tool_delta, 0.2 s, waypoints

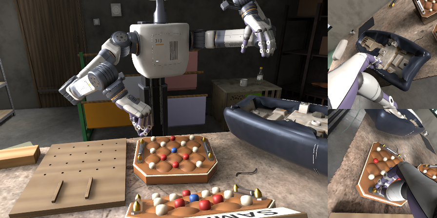R -85 353 699, 0 100 0, 98 0 -18, 0, tips 15 44 124, 24 51 126, 6 51 125, -10 42 58, -21 41 53. L 343 125 912, 0 100 0, -38 0 92, 96, tips 15 12 123, 21 -106 124, 4 -106 125, -13 -107 122, -28 -104 102. Base. Camera 436, -1 36 93, 100 2 0

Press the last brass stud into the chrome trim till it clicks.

R509471438500500523596t501442499i501552500m500553501r500500504l501499504 L500500500 B500500500
